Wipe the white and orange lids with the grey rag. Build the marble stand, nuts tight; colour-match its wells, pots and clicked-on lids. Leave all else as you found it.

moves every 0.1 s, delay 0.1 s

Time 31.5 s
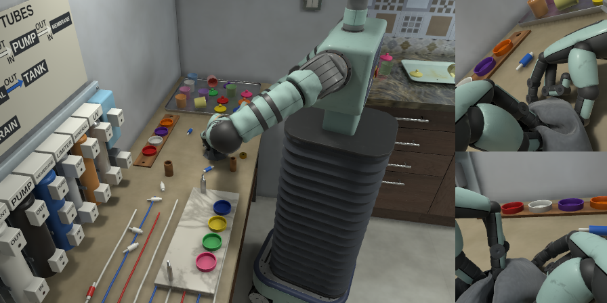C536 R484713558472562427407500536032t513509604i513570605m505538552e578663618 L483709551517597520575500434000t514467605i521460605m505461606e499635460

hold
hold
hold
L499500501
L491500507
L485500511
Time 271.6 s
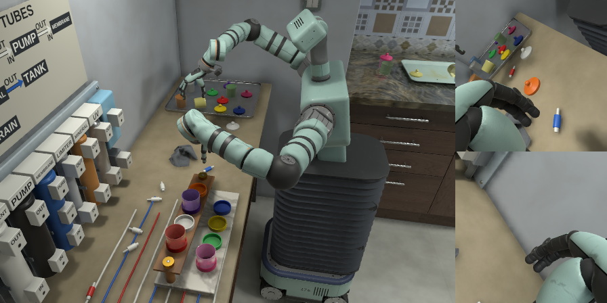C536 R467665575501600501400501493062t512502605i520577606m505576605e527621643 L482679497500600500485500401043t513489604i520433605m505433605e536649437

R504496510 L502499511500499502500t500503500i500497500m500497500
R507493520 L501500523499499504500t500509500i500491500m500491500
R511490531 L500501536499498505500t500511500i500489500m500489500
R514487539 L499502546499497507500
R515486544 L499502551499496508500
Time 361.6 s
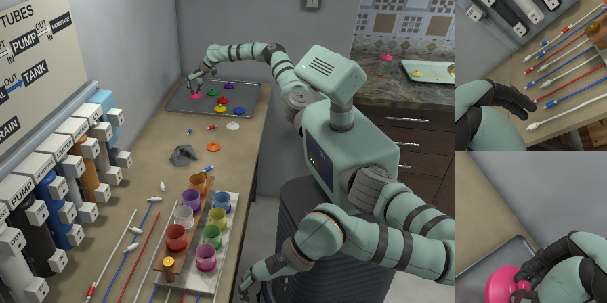C536 R463692639500600500400500502005t513528604i520546605m506546605e549635606 L517664361500600500598500519064t513499605i520423605m505422605e612634351

R502491493
R503484485500499500500
R504483471500498500500
R505486458500497500500
R505489451500497500500
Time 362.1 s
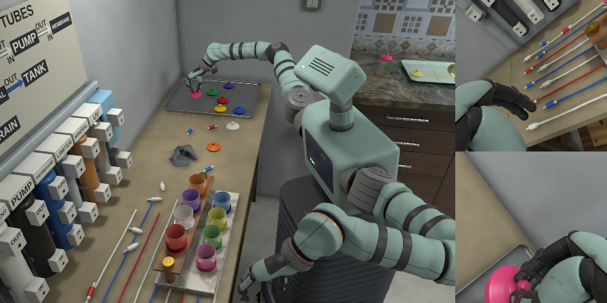C536 R464688634500600500400500501005t513528604i520546605m506546605e554633607 L517664361500600500598500519064t513499605i520423605m505422605e612634351

R505491448499496500500
R506493447499496500500
R506494447499496500500
R506494447499496500500e504499500
R506494447499496499500
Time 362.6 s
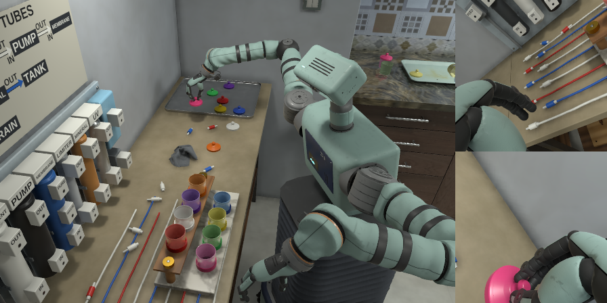C536 R466683604500600500400500494005t513528604i520546605m506546605e562630606 L517664361500600500598500519064t513499605i520423605m505422605e612634351

R506494447499497499500
R505494447499497500500
R505494447499496500500
R505494447499496499500
R506494448499496499500
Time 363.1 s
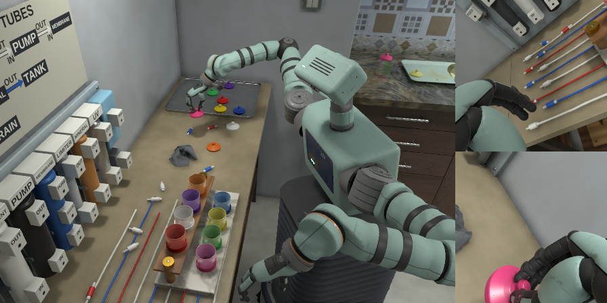C536 R469681575500600500401500488005t513528604i520546605m506546605e560629606 L517664361500600500598500519064t513499605i520423605m505422605e612634351

R506494449499496500500
R506493448499496500500
R505493448499496500500
R505494449499497500500
R506494448499497500500
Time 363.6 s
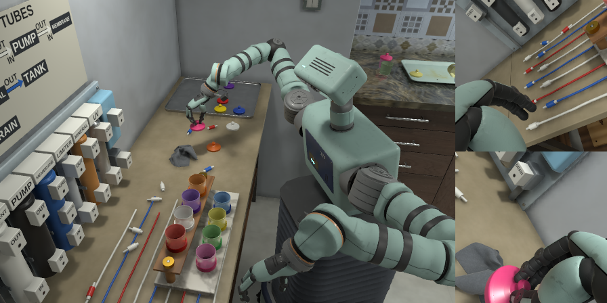C536 R472678546501600500402501481005t513528604i520546605m506546605e546630604 L517664361500600500598500519064t513499605i520423605m505422605e612634351

R506493448499496500500
R505493449499496500500e455504479
R505494449499497500500e455500473
R506494448499497500500e456498468
R506493448499496500500
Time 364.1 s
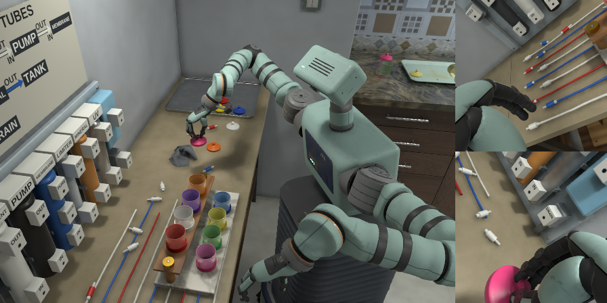C536 R474675517501600499403501475005t513528604i520546605m506546605e522632594 L517664361500600500598500519064t513499605i520423605m505422605e612634351

R506493449500496500500
R506494449499496500500
R506494449499496500500
R506493449499497500500
R506494449499497500500
